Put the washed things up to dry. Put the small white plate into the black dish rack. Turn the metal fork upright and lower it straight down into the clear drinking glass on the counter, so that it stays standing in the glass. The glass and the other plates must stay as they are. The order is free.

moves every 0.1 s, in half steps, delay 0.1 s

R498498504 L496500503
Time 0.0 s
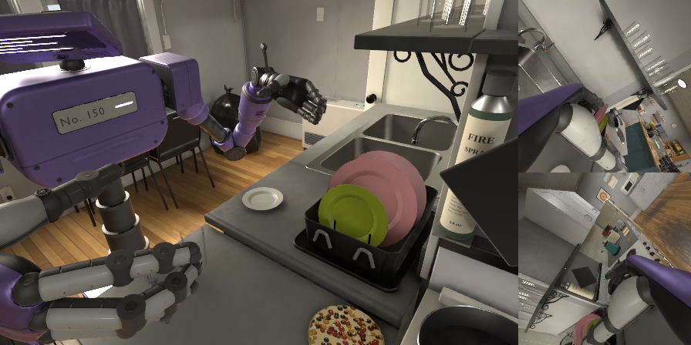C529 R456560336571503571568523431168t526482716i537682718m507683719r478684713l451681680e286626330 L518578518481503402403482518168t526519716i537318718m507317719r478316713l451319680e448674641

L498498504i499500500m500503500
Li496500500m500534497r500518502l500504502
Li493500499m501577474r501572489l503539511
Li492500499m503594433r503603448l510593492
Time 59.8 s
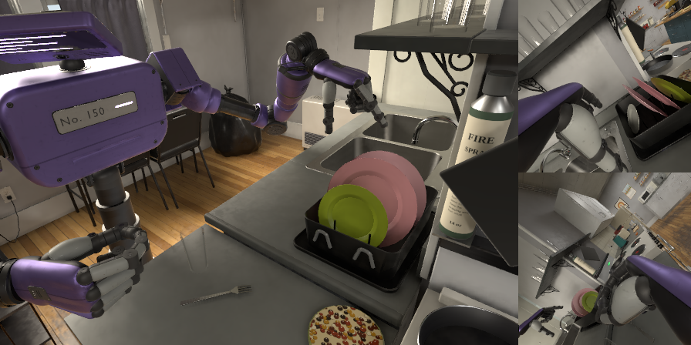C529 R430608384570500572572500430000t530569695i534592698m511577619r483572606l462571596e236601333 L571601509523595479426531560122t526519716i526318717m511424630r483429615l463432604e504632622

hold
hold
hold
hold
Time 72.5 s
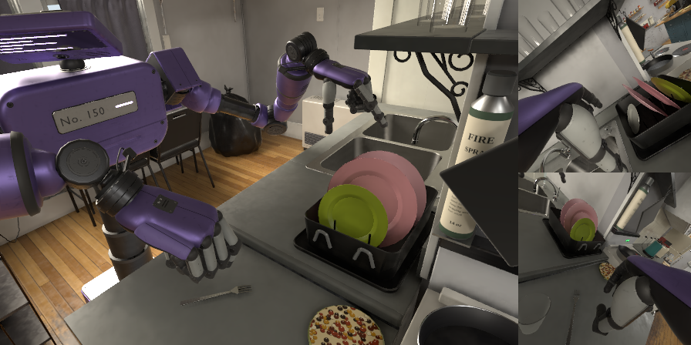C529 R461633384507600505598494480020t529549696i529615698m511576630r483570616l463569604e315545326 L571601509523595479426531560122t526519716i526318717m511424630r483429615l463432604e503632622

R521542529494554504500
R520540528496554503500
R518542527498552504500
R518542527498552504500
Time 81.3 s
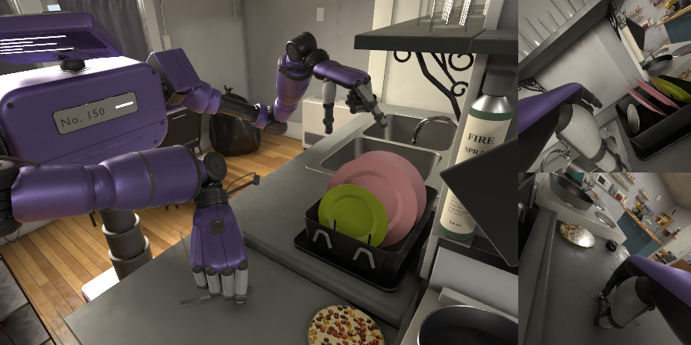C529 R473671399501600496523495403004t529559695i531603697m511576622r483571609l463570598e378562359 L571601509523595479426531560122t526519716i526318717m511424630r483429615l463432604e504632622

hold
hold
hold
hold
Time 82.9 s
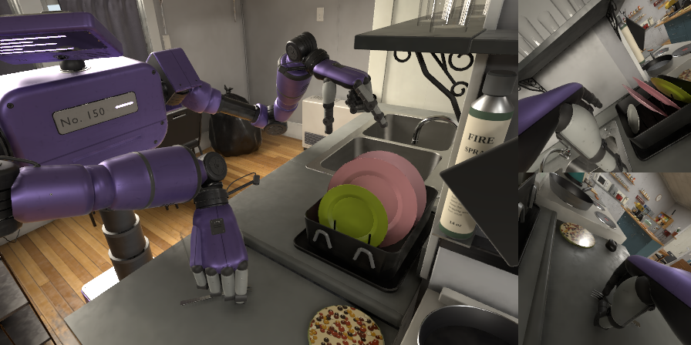C529 R473671399501600496523495403004t529559695i531603697m511576622r483571609l463570598e378562359 L571601509523595479426531560122t526519716i526318717m511424630r483429615l463432604e504632622

hold
hold
hold
hold
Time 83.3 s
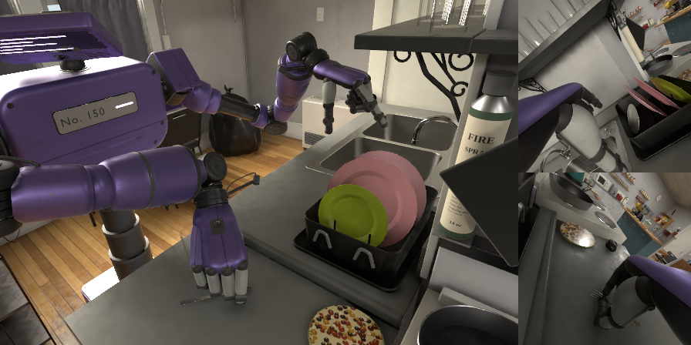C529 R473671399501600496523495403004t529559695i531603697m511576622r483571609l463570598e378562359 L571601509523595479426531560122t526519716i526318717m511424630r483429615l463432604e504632622

hold
hold
hold
hold
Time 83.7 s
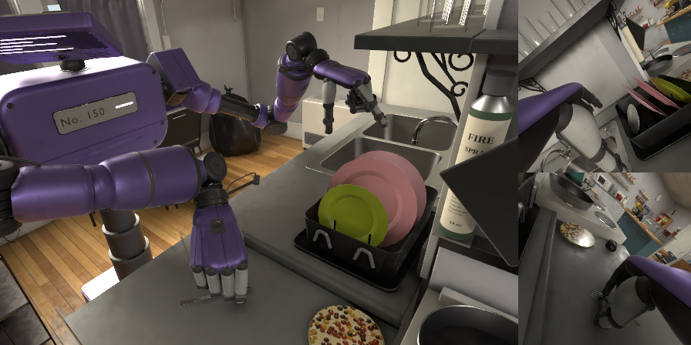C529 R473671399501600496523495403004t529559695i531603697m511576622r483571609l463570598e378562359 L571601509523595479426531560122t526519716i526318717m511424630r483429615l463432604e504632622

hold
hold
hold
hold
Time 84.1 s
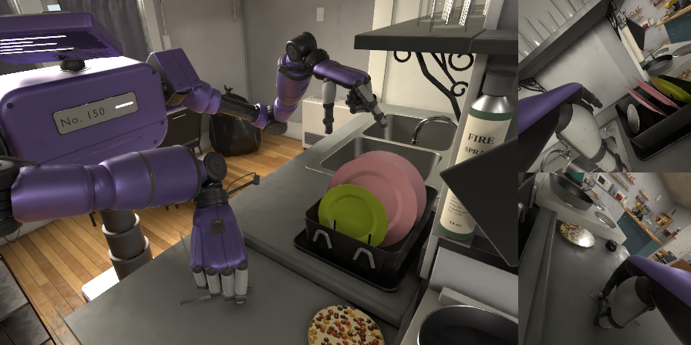C529 R473671399501600496523495403004t529559695i531603697m511576622r483571609l463570598e378562359 L571601509523595479426531560122t526519716i526318717m511424630r483429615l463432604e504632622

hold
hold
hold
hold
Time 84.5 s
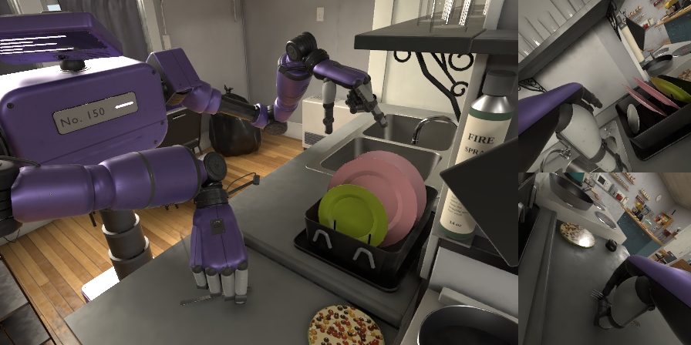C529 R473671399501600496523495403004t529559695i531603697m511576622r483571609l463570598e378562359 L571601509523595479426531560122t526519716i526318717m511424630r483429615l463432604e504632622

hold
hold
hold
hold
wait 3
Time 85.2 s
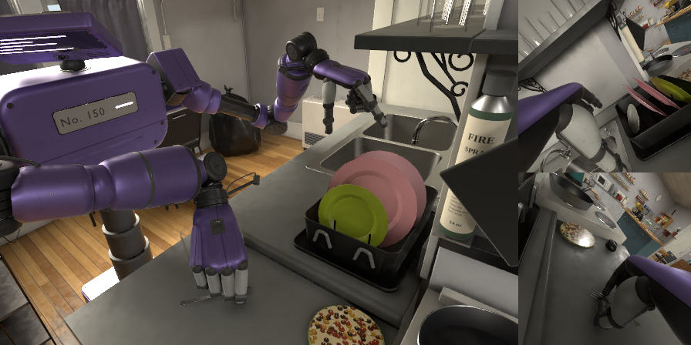C529 R473671399501600496523495403004t529559695i531603697m511576622r483571609l463570598e378562359 L571601509523595479426531560122t526519716i526318717m511424630r483429615l463432604e504632622

hold
hold
hold
hold
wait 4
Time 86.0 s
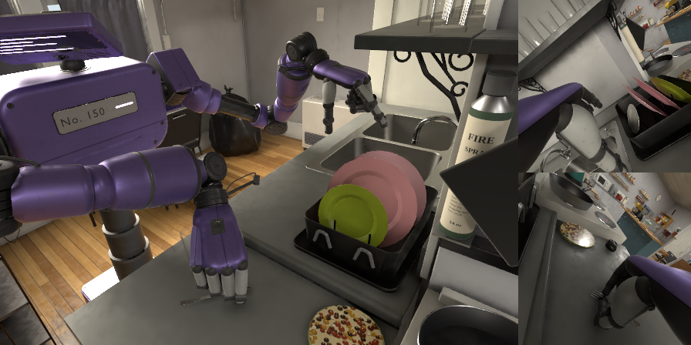C529 R473671399501600496523495403004t529559695i531603697m511576622r483571609l463570598e378562359 L571601509523595479426531560122t526519716i526318717m511424630r483429615l463432604e504632622

hold
hold
hold
hold
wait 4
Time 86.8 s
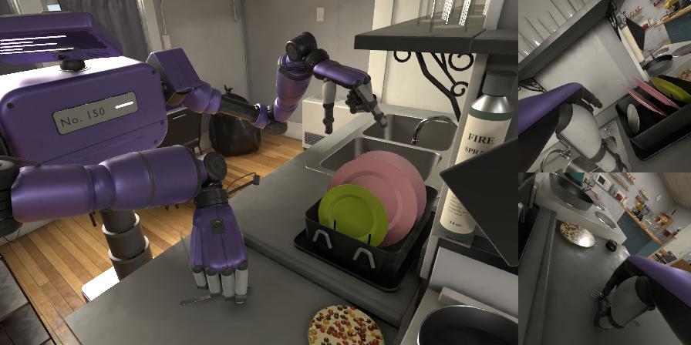C529 R473671399501600496523495403004t529559695i531603697m511576622r483571609l463570598e378562359 L571601509523595479426531560122t526519716i526318717m511424630r483429615l463432604e504632622

hold
hold
hold
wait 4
R496496500504498497500
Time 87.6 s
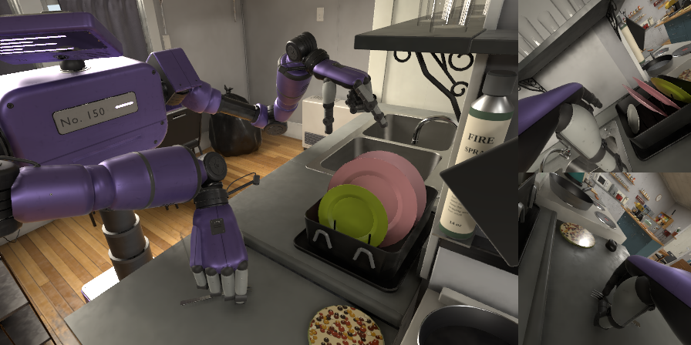C529 R473671399501600496523495403004t529559695i531603697m511576622r483571609l463570598e378562359 L571601509523595479426531560122t526519716i526318717m511424630r483429615l463432604e504632622

R496488496506496492500
R496476487510494485500
R494466481515492479500t501503500i500497500m500500499r500501499l500500499
R489458477520490474500t500503500i500496499
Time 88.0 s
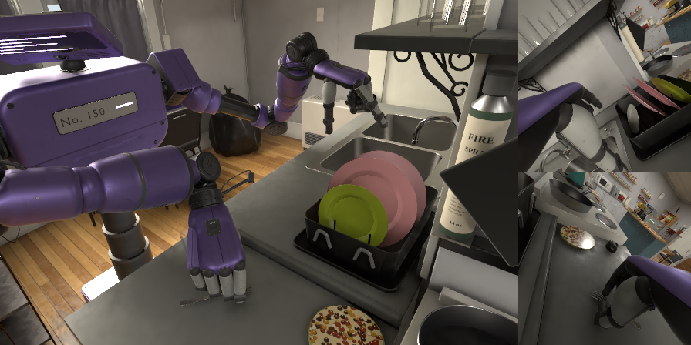C529 R473669398507600499526497403002t530561695i531602697m511576622r483571609l463570598e373561354 L572601509523595479427531560122t526519716i526318717m511424630r483429615l463432604e504632622

R487456473521488472500i501495498m500501498r500501498l500500498
R482456473521488471500t500505499i501494498m500501498r500501497l501500498
R481456475521488471500t500506498i501494497m500501497l501501498
R475460479521488471500i501493497m500500497r499501497l501501498
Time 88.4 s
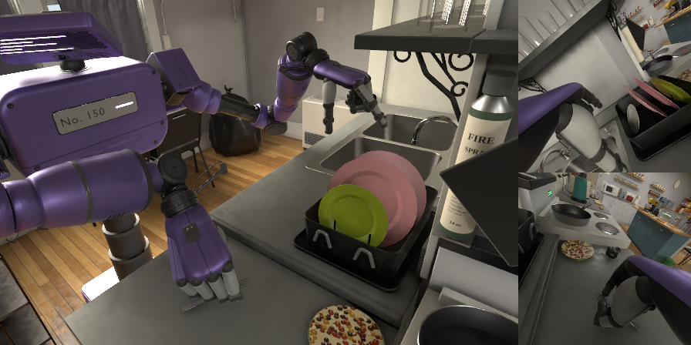C529 R472660393526595514535504406002t530561696i531601698m511577620r483572607l462570596e352561338 L571601509523595479427531560122t526519716i526318717m511424630r483429615l463432604e504632622

R473462482524488470500t500507497i501492496m500500497r499501497l500501498
R470462485524488470500t500508497m500500497r499501497l500500498
R468466488521490472500i502491496m500501497r500501497l501500498
R479478494513494482500t501509497i502490496m500501497r500501497l501501498
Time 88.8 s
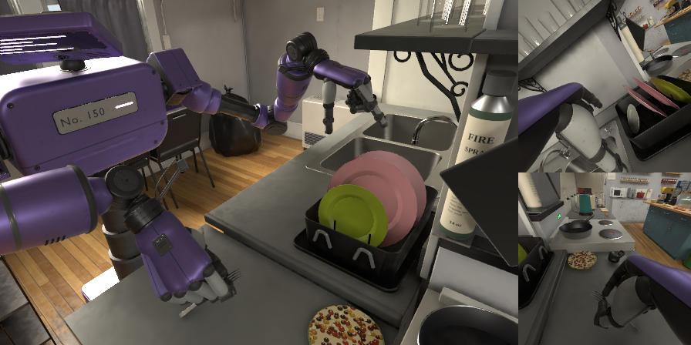C529 R468652390544584531545510411002t530561696i531601698m512577616r482573603l462571594e325567326 L571601509523595479427531560122t526519716i526318717m511424630r483429615l463432604e504632622

R489492499506498492500
Rt501510497i502489495m500500497r500501497l500501498
hold
Rt501510496m500501497r499502497l500501498
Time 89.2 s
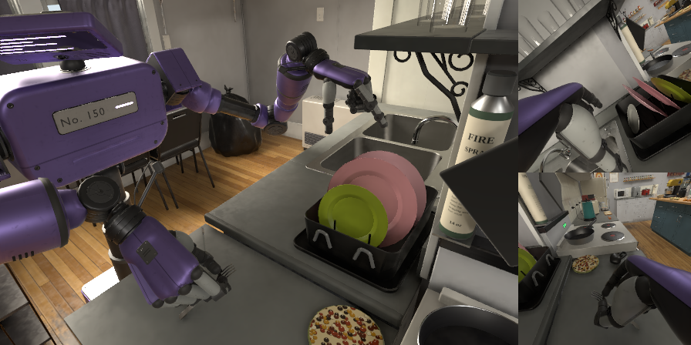C529 R466648390550578537548511413002t530562696i531601699m512578613r483574601l462572591e315571322 L572601509523595479426531560122t526519716i526318717m511424630r483429615l463432604e504632622

hold
hold
R500498500
hold
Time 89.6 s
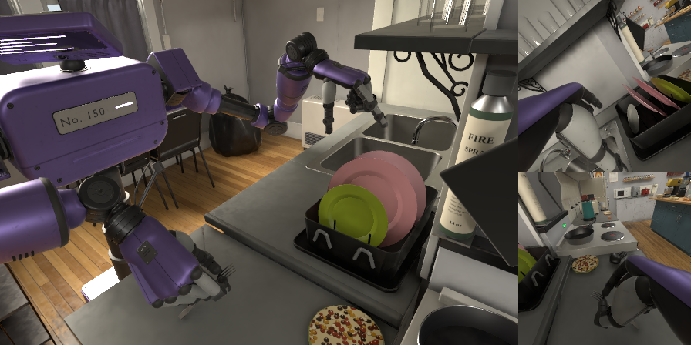C529 R466648390550578537548511413002t530562696i531601699m512579610r482575598l461574589e315571322 L571601509523595479426531560122t526519716i526318717m511424630r483429615l463432604e504632622

R499498502
hold
hold
hold
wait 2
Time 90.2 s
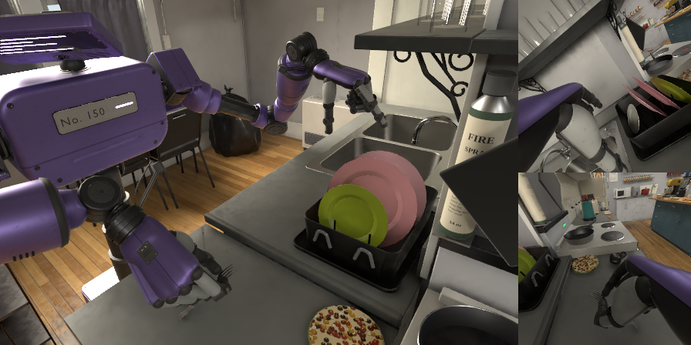C529 R466648390550578537548511413002t530562695i531601699m512579610r482575598l461574589e315571322 L571601509523595479426531560122t526519716i526318717m511424630r483429615l463432604e504632622

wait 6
Ri502488494
hold
hold
hold
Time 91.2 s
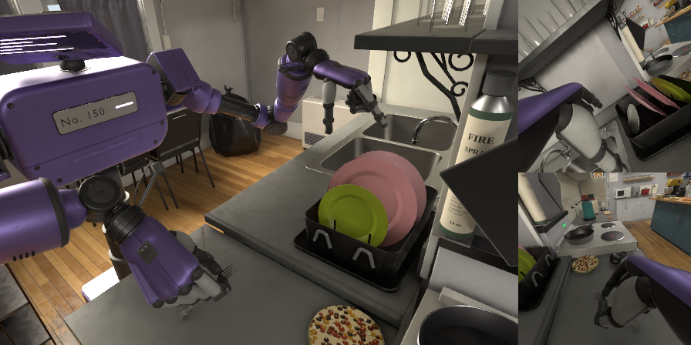C529 R466648390550578537548511413002t530562695i531601699m512579610r482575598l461574589e315571322 L571601509523595479426531560122t526519716i526318717m511424630r483429615l463432604e504632622

hold
hold
hold
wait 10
R484486496508494488500
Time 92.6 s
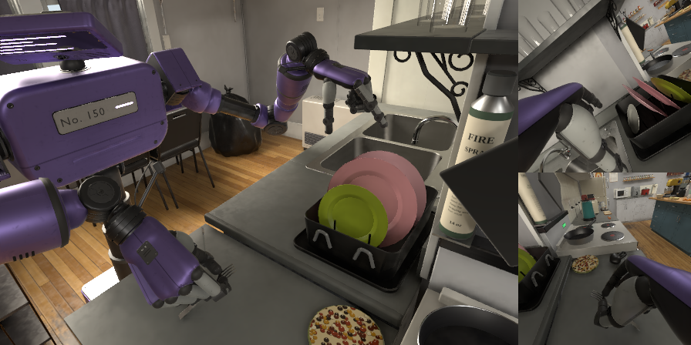C529 R466648390550578537548511413002t530562695i531601699m512579610r482575598l461574589e315571322 L571601509523595479426531560122t526519716i526318717m511424630r483429615l463432604e504632622

R469476491517490475500e405540484
R456472485521488468500e378550484
R457472483523488467500
R458478486522488469500
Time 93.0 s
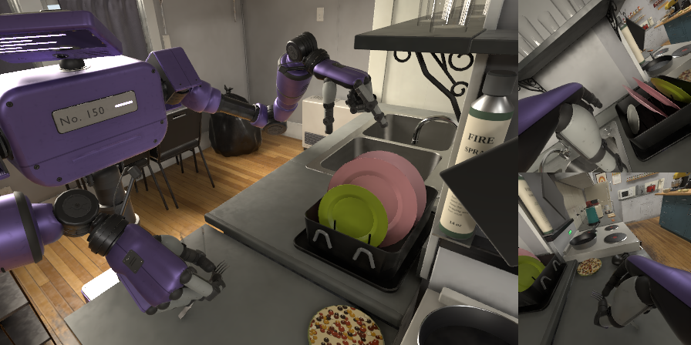C529 R462644389557567547555511417002t530562695i531601699m512579610r482575598l461574589e298576320 L571601509523595478427531560122t526519716i526318717m511424630r483429615l463432604e503631623

R460478482522488469500
R454480479523488467500t500509497i502488493
R455486478522488469500e412556514
R464492482517492475500e438560516
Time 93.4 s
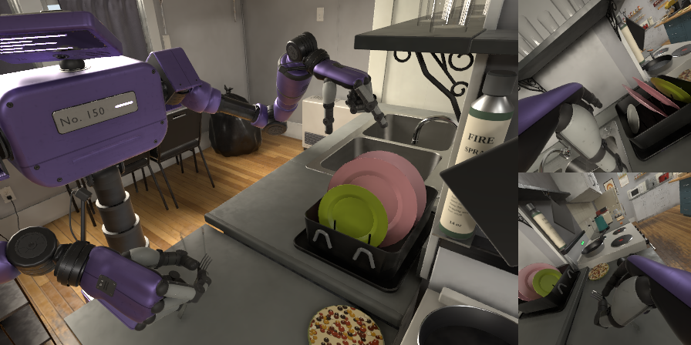C529 R455638386564546561565510425002t530562696i531601699m512579610r482575598l461574589e273587321 L571601509522595479427531560122t526519716i526318717m511424630r483429615l463432604e503632622

R474492489513496482500e462564517
R479492494512496486500e473568518
R479492492510496485500e478564518
R479492487510498485500e479562519
